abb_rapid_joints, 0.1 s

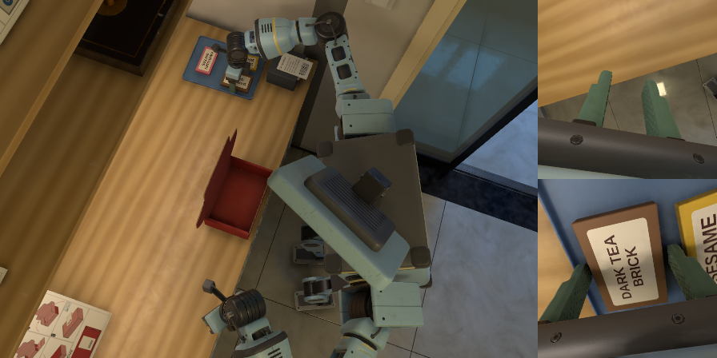R joints 107 87 -104 90 90 -71 21, 386 -597 21, 0 0 -100, -31 -95 0, 80. L joints 128 59 -87 127 86 -90 12, 452 251 260, 38 0 -93, -76 -57 -31, 33. Torso joints 447. Base. Camera 405 348 1591, -8 -33 -94, -100 3 7
T_ROB_R: MoveAbsJ [106.8,87.1,-104.3,90.0,89.8,-70.8,21.3], vmax, fine, tool0;
T_ROB_R: g_MoveTo 80.2;
T_ROB_L: MoveAbsJ [128.0,59.3,-87.0,126.9,86.2,-90.2,12.2], vmax, fine, tool0;
T_ROB_L: g_MoveTo 32.7;
Set_torso [446.5];
Set_base [0.0,0.0,0.0];

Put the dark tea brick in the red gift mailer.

T_ROB_R: g_MoveTo 61.2;
Set_base [0.0,0.1,0.0];
